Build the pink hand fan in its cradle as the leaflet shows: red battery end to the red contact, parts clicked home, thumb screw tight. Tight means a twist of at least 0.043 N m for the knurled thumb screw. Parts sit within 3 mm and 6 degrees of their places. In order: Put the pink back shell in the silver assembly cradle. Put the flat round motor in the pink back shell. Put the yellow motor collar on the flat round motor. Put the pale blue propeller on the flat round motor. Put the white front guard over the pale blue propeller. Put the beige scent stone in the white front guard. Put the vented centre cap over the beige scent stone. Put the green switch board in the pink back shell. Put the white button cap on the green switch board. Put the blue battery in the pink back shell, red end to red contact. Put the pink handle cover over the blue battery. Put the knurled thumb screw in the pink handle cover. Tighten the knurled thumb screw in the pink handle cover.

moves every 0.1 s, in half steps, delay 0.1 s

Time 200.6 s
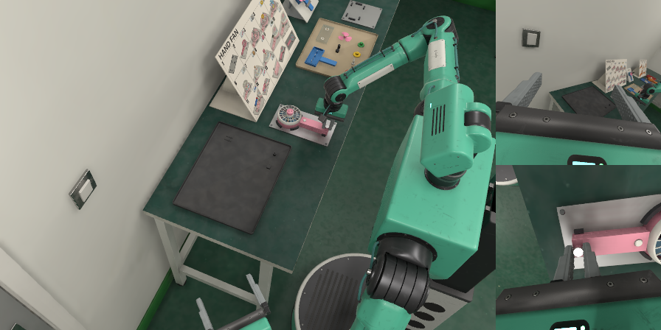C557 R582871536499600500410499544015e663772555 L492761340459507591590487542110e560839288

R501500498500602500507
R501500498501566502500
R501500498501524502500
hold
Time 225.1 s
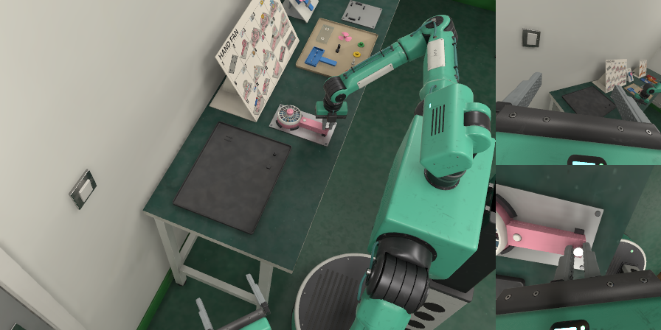C557 R582871536499600500600501499015e662772556 L492761340459507591590487542110e560839288

R501500498500612500500
R502498499500612500500
R502498499500612500500
R500498500500612500500e494498502
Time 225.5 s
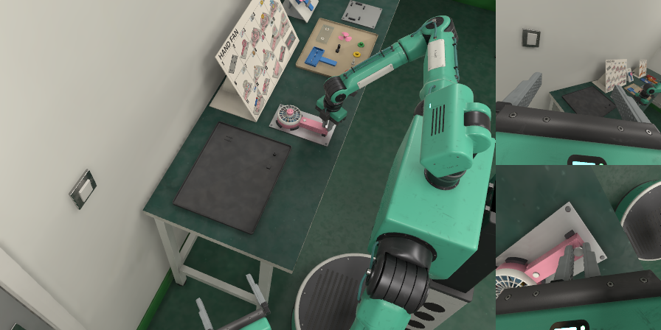C557 R582871536499600500559500419015e662772555 L492761340459507591590487542110e560839288

R499498498500612500500
R499498498500612500500
R501500498500612500500
R501500498500610500500
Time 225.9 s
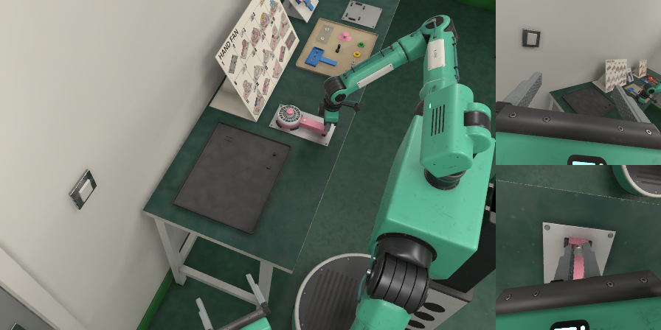C557 R582871536499600500480499402015e662772556 L492761340459507591590487542110e560840288

R501498498500612500500
R501498498500612500500
R501498498500612500500
R501498498500612500500
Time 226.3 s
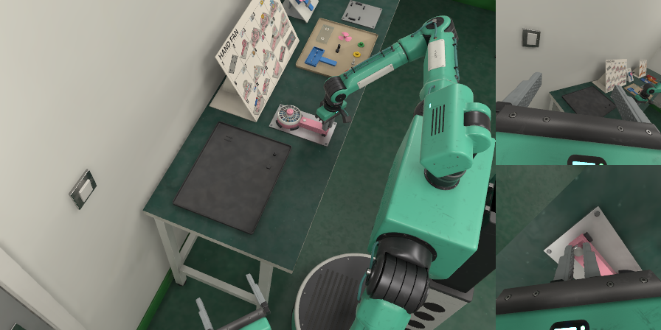C557 R582871536499600500415499448015e662772555 L492761340459507591590487542110e560840288

R501498498500612500500
R501500498498612501500e494496502
R502498499498606501500
R500498500500566500500
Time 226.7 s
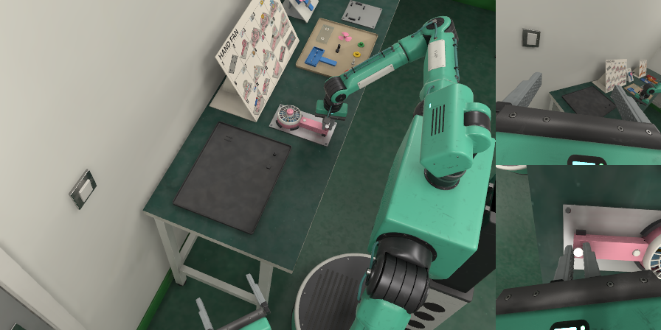C557 R582871536499600499404499527015e663772555 L492761340459507591590487542110e560839288

R502500499500526500500
hold
hold
R502498499502544499500
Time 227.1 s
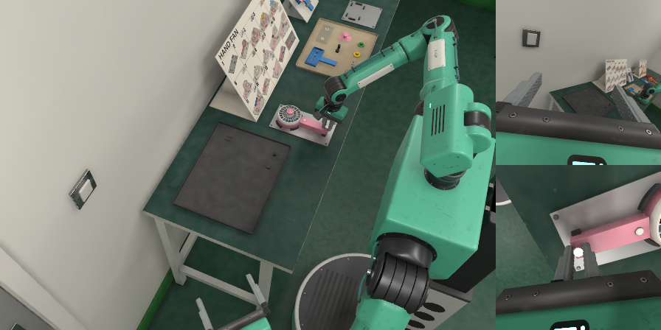C557 R582871536499600499416499554015e663772555 L492761340459507591590487542110e560839288

R502498499502580499500
R499498498500562500500
R500498500500524500500
hold
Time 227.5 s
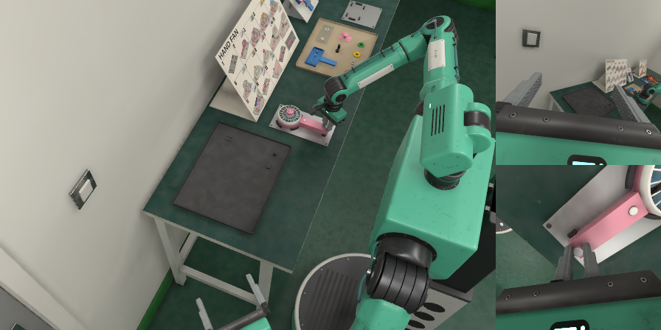C557 R582871536499600500441500581015e663772555 L492761340459507591590487542110e560839288

R502500499
R502500499500500500511
hold
hold
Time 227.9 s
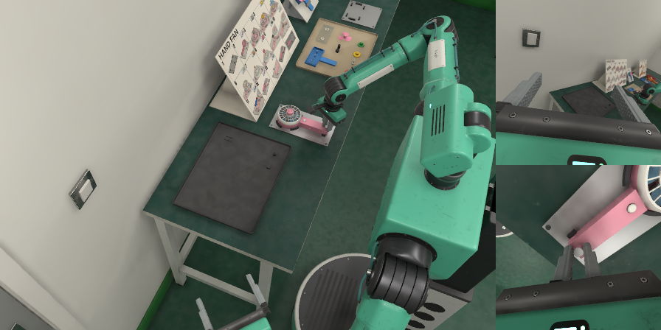C557 R582871536499600500443500582026e662772555 L492761340459507591590487542110e560839288

R501498498
R501494498501500502509
R501474498
R501450498500500500518
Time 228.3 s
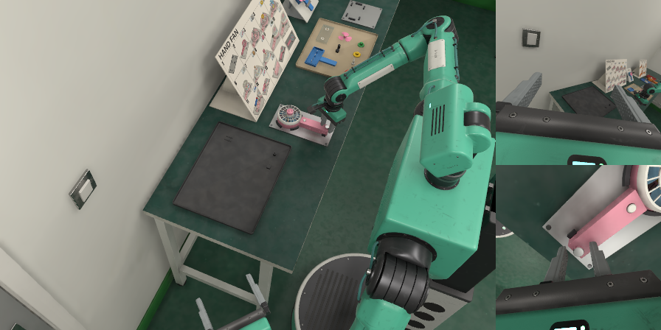C557 R582870536498600500443499582035e663772555 L492761340459507591590487542110e560839288

R507424494
R511404487500500500518
R515400479
R518404475500500500509
